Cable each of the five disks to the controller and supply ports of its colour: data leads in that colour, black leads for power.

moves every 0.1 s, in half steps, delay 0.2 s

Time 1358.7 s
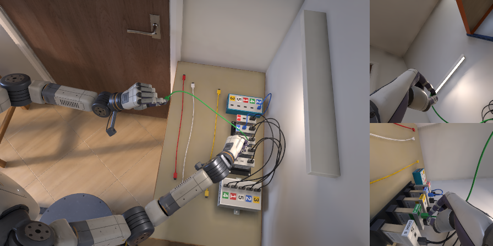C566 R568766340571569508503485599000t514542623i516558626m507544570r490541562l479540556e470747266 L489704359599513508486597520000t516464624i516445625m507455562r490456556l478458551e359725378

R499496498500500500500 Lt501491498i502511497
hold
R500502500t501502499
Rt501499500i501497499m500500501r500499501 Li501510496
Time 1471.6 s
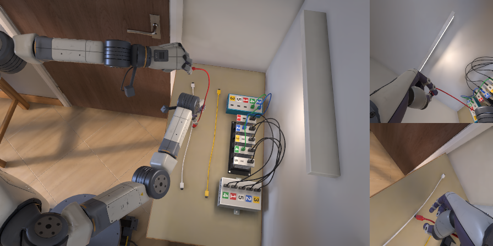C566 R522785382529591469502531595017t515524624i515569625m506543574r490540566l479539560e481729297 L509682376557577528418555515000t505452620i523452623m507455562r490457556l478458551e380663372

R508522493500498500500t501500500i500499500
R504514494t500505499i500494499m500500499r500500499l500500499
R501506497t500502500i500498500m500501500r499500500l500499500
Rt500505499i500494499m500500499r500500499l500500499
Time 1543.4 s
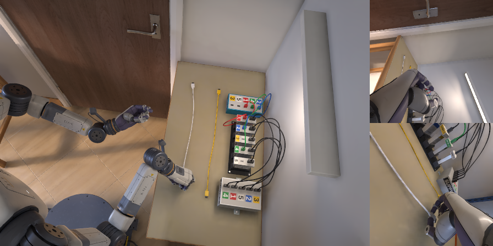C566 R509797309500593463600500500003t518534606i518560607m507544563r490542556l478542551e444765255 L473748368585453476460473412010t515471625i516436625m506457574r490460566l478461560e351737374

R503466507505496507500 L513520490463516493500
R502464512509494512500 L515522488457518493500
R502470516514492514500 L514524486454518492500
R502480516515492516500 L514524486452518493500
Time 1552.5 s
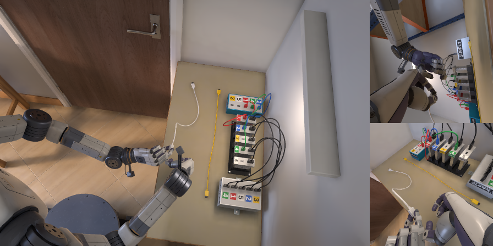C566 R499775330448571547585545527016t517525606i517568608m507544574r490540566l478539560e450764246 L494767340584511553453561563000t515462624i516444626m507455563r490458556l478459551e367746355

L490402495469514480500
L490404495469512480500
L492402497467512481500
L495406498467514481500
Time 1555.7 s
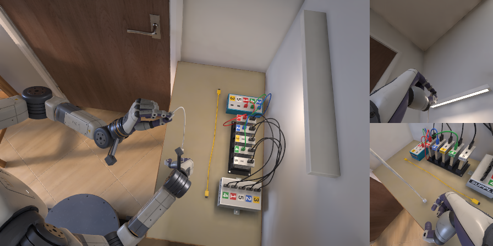C566 R499775330448571547585545527030t518517617i515581621m507544574r490540566l478539560e450763246 L494681334600492502508597476000t515462624i516444626m507455563r490458556l478459551e378727366

Rt497489498i500507498
Ri500502499
hold
Rt500499500
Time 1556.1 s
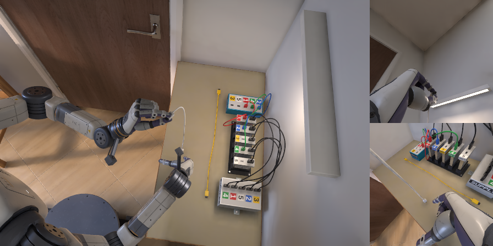C566 R499775330448571547585545527070t516489623i515605624m507544574r490540566l478539560e450763246 L494681334600492502508597476000t515462624i516444626m507455563r490458556l478459551e378727366

hold
R498502501500498496500t500516502i500484502
R496508500500494489500i500481502
R489514500500490478500i500484501
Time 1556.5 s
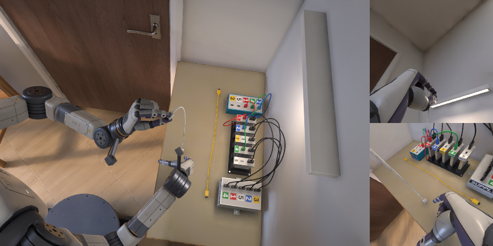C566 R499775330448571547585545527071t515488623i515605624m507544574r490540566l478539560e450763246 L494681334600492502508597476000t515462624i516444626m507455563r490458556l478459551e378727366

R485520499501486470500t500509499i500488500
R481526501503482463500t500509499i500488500
R481530501500478457500t500512500i500488500
R481528501500476455500t500512500i500489500
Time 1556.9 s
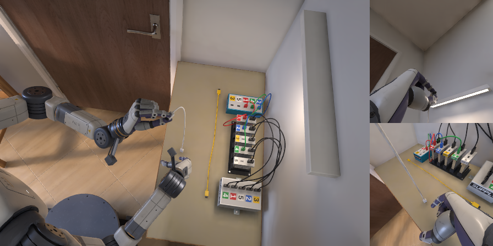C566 R497779330456579543589531534041t515507625i515583625m507544574r490540566l478539560e446764240 L494681334600492502508597476000t515462624i516444626m507455563r490458556l478459551e378727366

R479528502499476453500t500510500i500495500
R480526504497476454500t500505500
R481526505495476455500i500494499l501500499
R481522507496476457500i500498500l501500500
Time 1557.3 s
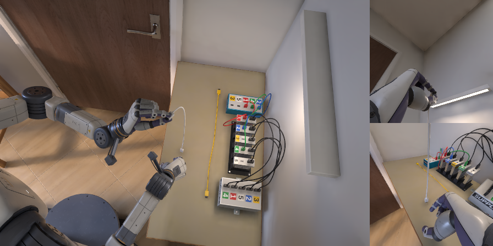C566 R494785330477590537587503549023t515520624i515571626m507544574r490540566l478539560e441764232 L494681334600492502508597476000t515462624i516444626m507455563r490458556l478459551e378727366

R482522509494476457500t500503499i500496499 Lt501484494i503517493r500499500
R485520512492476456500t501511498i501492498m500500498r500500498l500500498
R487516516487476456500t500502500i500499500m499500500r499500500l499500500
R488512518485476456500t500505499i500495499m500500499r500500499l500500499
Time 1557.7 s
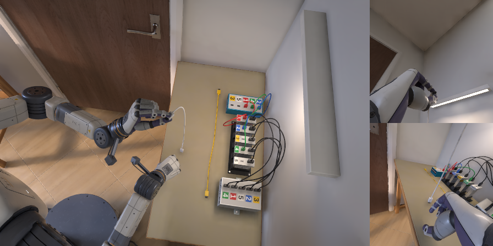C566 R492789332500595530575480563018t515522624i515567625m507544574r490540566l479539560e438764227 L494681334600492502508597476000t515462624i516444626m507455563r490457556l478459551e378727366

R490506523480478459500t499497501i499506501m500500502r500500501l500500501
R494498528475482463500m500500501
R499486537467486466500
R507476545462488470500
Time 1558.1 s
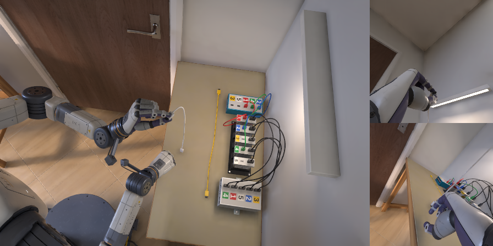C566 R490791335524595520556469577014t515526624i515566625m507544574r490540565l479539559e440764230 L494681334600492502508597476000t515462624i516444626m507455563r490457556l478459551e378727366

R513466551458494475500
R518462551455498479500
R522464551454500481500
R528474545456500481500
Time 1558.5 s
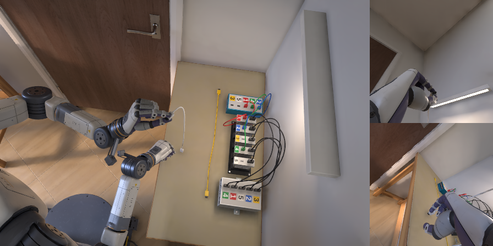C566 R493786343542591497545482587017t515524624i515569625m506544574r490540566l478539559e447764247 L494681334600492502508597476000t515462624i516444626m507455563r490457556l478459551e378727366

R535492536459500484500
R538508520469500486500
R534520506482500492500
R524522495492500497500
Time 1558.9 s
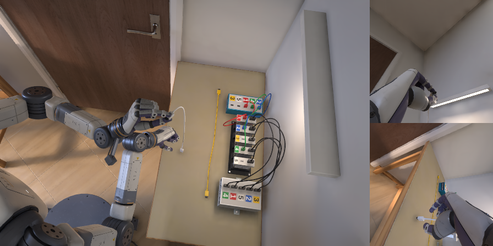C566 R500782350553580471545503589017t515524624i515569625m506544574r490540566l478539559e453760264 L494681334600492502508597476000t515462624i516444626m507455563r490457556l478459551e378727366

hold
R503504497
hold
hold
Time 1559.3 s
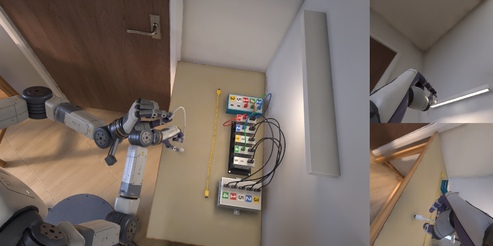C566 R504785350555577467545507589017t515524624i515569625m506544574r490540566l478539559e454760265 L494681334600492502508597476000t515462624i516444626m507455563r490457556l478459551e378727366

hold
R504508499501500502500t500504500i500498500
R509514496503498501500t500506500i500496500
R514520492503498501500
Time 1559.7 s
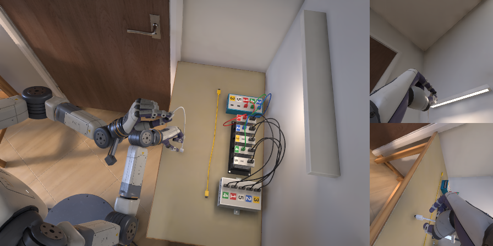C566 R504785350554577467544507589016t515525624i515569625m506544574r490540566l478539559e454760264 L494681334600492502508597476000t515462624i516444626m507455563r490457556l478459551e378727366

R514520492503498501500i500496500
R512518493t500502500i500496500
R509514495t500503499
Rt500501500
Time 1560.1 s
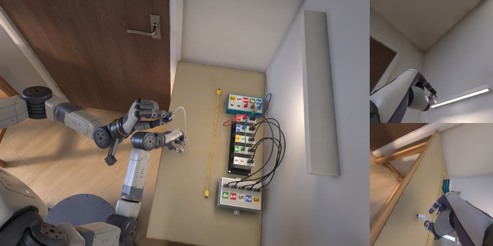C566 R507789349554578469543506590009t515530624i515564625m506544574r490540566l478539559e455760262 L494681334600492502508597476000t515462624i516444626m507455563r490457556l478459551e378727366

Rt500506499i500495499m500500499
Rt500499500i500499500m500500501
Rt501504499i501495499m500500499r500500499l500500499
Rt500502501i500498501m500500501r500500501l501500500
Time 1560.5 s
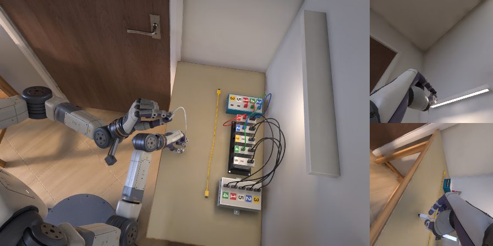C566 R507790348554578469543506590003t515534624i516560625m506544574r490540566l478539559e455760261 L494681334600492502508597476000t515462624i516444626m507455563r490457556l478459551e378727366

hold
Rt499502501i500498501r500500501l500500501
Rt500505500i501495500
Rt500505500i501494500
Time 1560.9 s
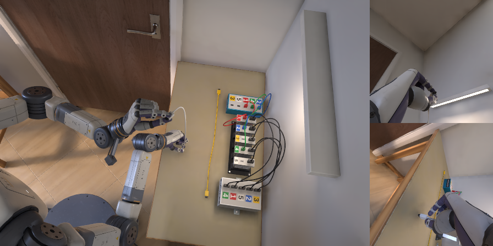C566 R507790348554578469543506590000t515536625i516558626m506544574r490540566l479539559e455760261 L494681334600492502508597476000t515462624i516444626m507455563r490457556l478459551e378727366

Rt500506500i501494500
Rt500503499i500497499
Rt500510497i501490497m500500499r500500498l501500499
Rt501512496i502489496m500500497r500500497l501500497
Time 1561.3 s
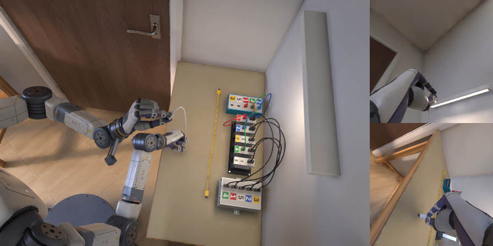C566 R507790348554578469543506590000t515539625i516554626m506544575r490540566l478539560e455760261 L494681334600492502508597476000t515462624i516444626m507455563r490457556l478459551e378727366

Rr500500497
R502498499m500500497r500500497l501500497
R500494500t501513497i501492497m500500497r500500497l500500497
R500490500m500500497r500500497
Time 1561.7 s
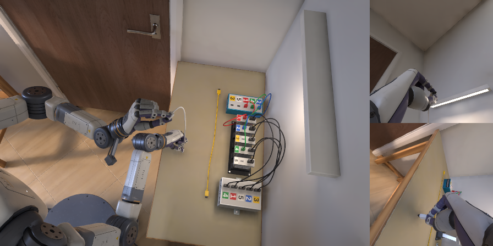C566 R507790348554578469543506590000t515539625i518549625m506544571r490540563l479539557e455760261 L494681334600492502508597476000t515462624i516444626m507455563r490457556l478459551e378727366

R500490500i501492497m500500497r500500497l500500498
Rt503514496m500500497r500501497l500501498
Ri501493497m500500497
Rm500500497l500501498
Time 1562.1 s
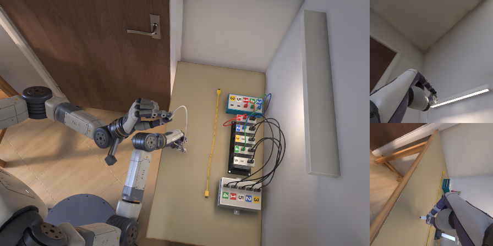C566 R507788348554578469543506590000t513540626i518548624m506544568r490540559l479540554e455760261 L494681334600492502508597476000t515462624i516444626m507455563r490457556l478459551e378727366

Rr499501499
Rm500501498l500501499
Rr500501499
Rr500501499
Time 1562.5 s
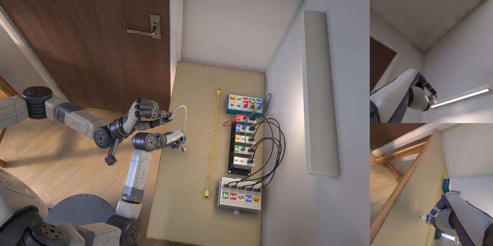C566 R507788348554578469543506590000t512540626i517547624m506545564r490541558l478541552e455760261 L494681334600492502508597476000t515462624i516444626m507455563r490457556l478459551e378727366

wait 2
R500504500
R500508500
R500508500
R500508500
Rt503508498i500499500m500499502r500500502l500500501
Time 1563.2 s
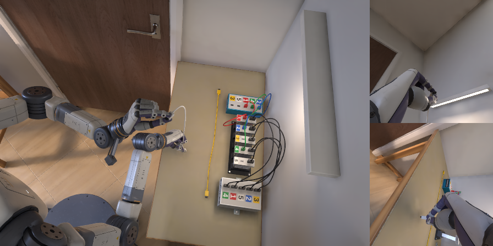C566 R507789348554578469543506590000t512540626i517547624m506545564r490542557l478541552e455760261 L494681334600492502508597476000t515462624i516444626m507455563r490457556l478459551e378727366

Rt503495499i499511501m500499507l501498503
Rt503487499i498521502m500499509r500500505l500499505
Rt502486499i498517500m500499507r500499504l500499503
Rm500500504l500500502
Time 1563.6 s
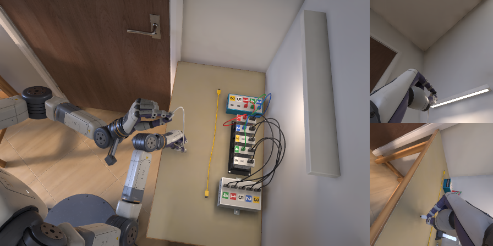C566 R507790348554578469543506590000t515536625i516557626m506543570r490542560l479540555e455760261 L494681334600492502508597476000t515462624i516444626m507455563r490457556l478459551e378727366

Rr500500502l500500502
Rr500500502
Rr500500502
Rr500500502l501500501
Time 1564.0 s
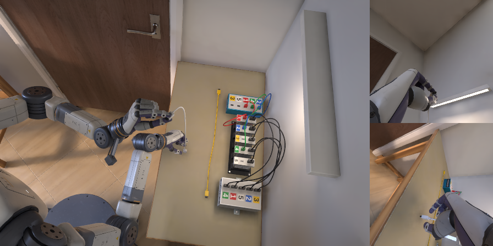C566 R507790348554578469543506590015t515526624i515567625m506543574r490541563l478540558e455760261 L494681334600492502508597476000t515462624i516444626m507455563r490457556l478459551e378727366

R498498501r500500502
R493492505r500499501
R486484508r500499501l500499501
R485480510
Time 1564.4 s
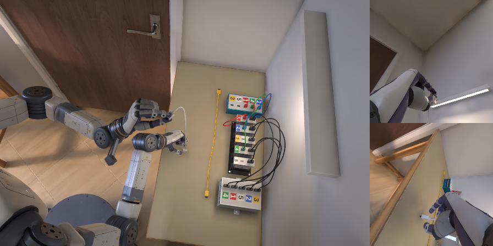C566 R507790348554578469543506590015t515525624i515567625m506543574r490541566l479540559e455760262 L494681334600492502508597476000t515462624i516444626m507455563r490457556l478459551e378727366

R488482507
R493488505
hold
hold
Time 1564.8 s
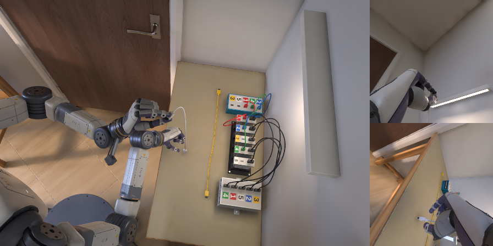C566 R504786350554578469543506590015t515525624i515567625m506543574r490540566l478539559e454760263 L494681334600492502508597476000t515462624i516444626m507455563r490457556l478459551e378727366

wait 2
R506502498500494500500t500505500i500495500
R509504495500488500500
R515506490500482500500t500505500i500495500
R518510491500480500500t500503499i500497499
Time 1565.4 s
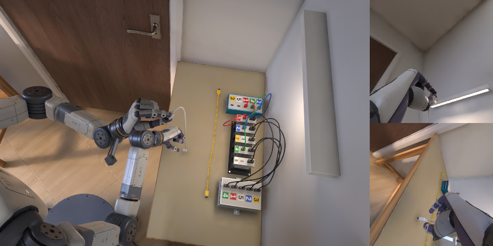C566 R505786350555578470541506591012t515528624i515565626m506543574r490540566l478539559e455760262 L494681334600492502508597476000t515462624i516444626m507455563r490457556l478459551e378727366

R522512489500480500500t501507498i501493498m500500498r500500498l501501498
R521514492500482500500t500501500i500498500m499500500r500500499l501500500
R519514493500488500500t500504499i500495499m500500499r500500499l500500499
R514512492500492500500t500507498i501493498m500500497r500500497l500500498
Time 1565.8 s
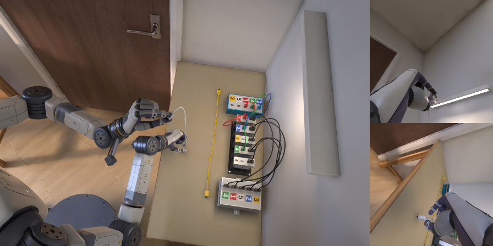C566 R509788348559578477529506596002t515534623i516559624m506543573r490540565l479539558e460759255 L494681334600492502508597476000t515462624i516444626m507455563r490457556l478459551e378727366

R507508495t500498501i500503501m500500501r500500501l500500501
hold
Ri499507502l500500502
Rt500503501i500497501
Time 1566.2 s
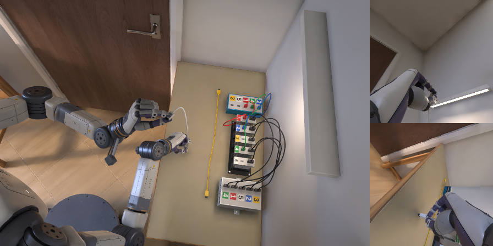C566 R511790347560578480524506597000t515536623i516557625m506543573r490540565l479539558e461758253 L494681334600492502508597476000t515462624i516444626m507455563r490457556l478459551e378727366

Rt500505500i500495500
Rt500506500i501493500
Rt500506499i501493499
Rt500505500i501494499
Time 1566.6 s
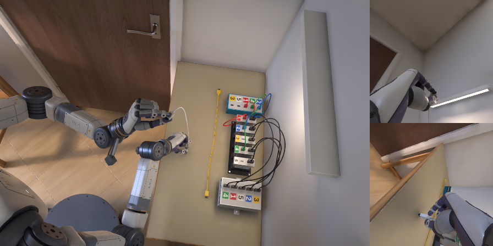C566 R511790347560578480524506597000t515536625i516557626m506543574r490540566l478539559e461758253 L494681334600492502508597476000t515462624i516444626m507455563r490457556l478459551e378727366

Rt500501499i500497499
Rt500507498i501492498m500500499r500500499
Rt501509497i502489497m500500497r500500497l501500498
hold
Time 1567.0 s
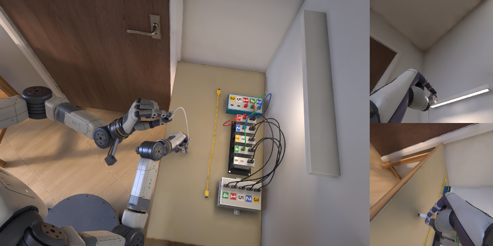C566 R511790347560578480524506597000t515538625i516554626m506543574r490540566l478539559e461758253 L494681334600492502508597476000t515462624i516444626m507455563r490457556l478459551e378727366

R500498500t500510497m500500497r500500497l501500497
R500496500t500510497m500500497r500500497
R502492499t499507498i500494498m500500497r500500497l500500498
R502488499m500500497r500501498l500501498
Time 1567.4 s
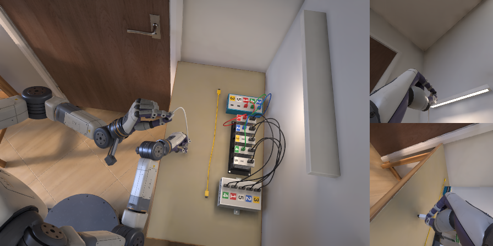C566 R511790347560578480524506597000t516539625i517552626m506543571r490540563l479539557e461758253 L494681334600492502508597476000t515462624i516444626m507455563r490457556l478459551e378727366

hold
Ri501494498
hold
hold
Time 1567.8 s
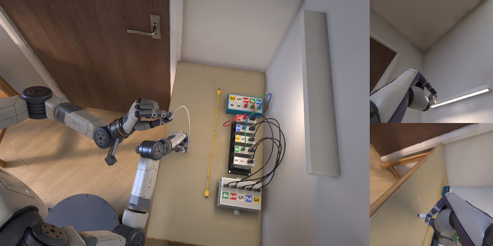C566 R511788347560578480524506597000t516539625i517552626m506544567r490541560l479540555e461758253 L494681334600492502508597476000t515462624i516444626m507455563r490457556l478459551e378727366

Ri501494498
Rt499508498
hold
Ri501493498
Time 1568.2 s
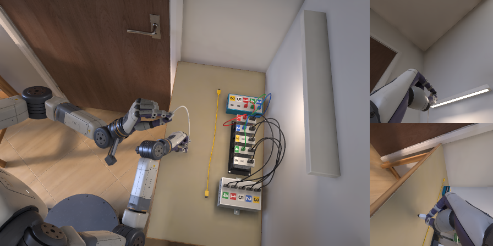C566 R511788347560578480524506597000t516539625i517551625m506543567r490541560l479540554e461758253 L494681334600492502508597476000t515462624i516444626m507455563r490457556l478459551e378727366

Rt499509498
R501488502 L500498500503500503500
R501470502t500508498 L503496501509504507500
R504444505498506501500 L505494502518506512500
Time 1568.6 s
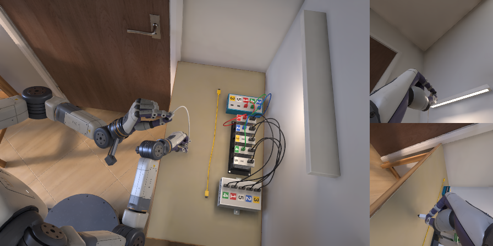C566 R511788347560578480524506597000t516540625i516552626m506543567r490541560l479540554e462758254 L494681334600492502508597476000t515462624i516444626m507455563r490457556l478459551e378727367

R509424507495512504500 L508492505526510518500
R521412515490522508500 L513490510530512523500
R532414522484534513500 L515490516534514527500e486422553
R546422525481538516500t500509497i502491497 L518492519537514529500e486408553
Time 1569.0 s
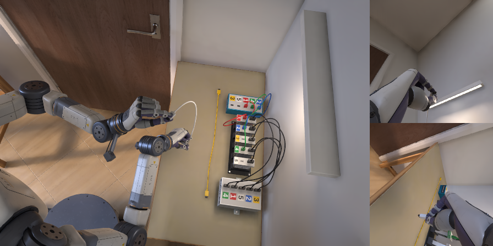C566 R513776348557578476529508595000t516540625i516552626m506543567r490541560l479540554e465755261 L495680334600502497498599490000t515462624i516444626m507455563r490457556l478459551e375719373

R564428520480532521500t500508497r499501499 L519494527538514530500
R580434507483514522500i501492497 L522498534536514533500
R594438493490492523500t500507498 L525502542535512536500
R600446482496474523500 L525508554533510534500
